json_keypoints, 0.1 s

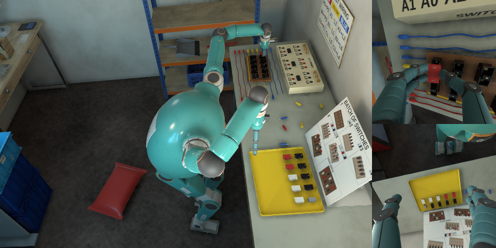R 320 -190 1153, 0 0 -100, 0 100 0, 126, tips 0 -75 146, 12 74 147, -12 74 147. L 352 756 887, -3 31 -95, 10 -95 -31, 17, tips 0 17 145, 12 -16 146, -12 -17 145. Base. Camera 299 -1040 2188, -20 64 -74, 98 17 -12
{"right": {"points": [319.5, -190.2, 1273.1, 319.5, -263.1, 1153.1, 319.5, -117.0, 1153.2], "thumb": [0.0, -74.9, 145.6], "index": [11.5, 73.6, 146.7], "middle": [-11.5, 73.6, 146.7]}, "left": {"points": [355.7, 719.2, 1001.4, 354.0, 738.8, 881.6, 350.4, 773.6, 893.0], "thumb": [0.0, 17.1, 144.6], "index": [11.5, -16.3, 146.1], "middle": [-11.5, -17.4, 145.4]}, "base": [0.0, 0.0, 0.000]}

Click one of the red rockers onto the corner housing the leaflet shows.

{"left": {"points": [356.7, 717.1, 997.1, 354.1, 744.6, 879.8, 351.6, 765.5, 886.8], "thumb": [0.0, -10.8, 130.0], "index": [11.5, 7.0, 135.4], "middle": [-11.5, 4.6, 136.0]}, "base": [0.1, -0.2, 0.000]}
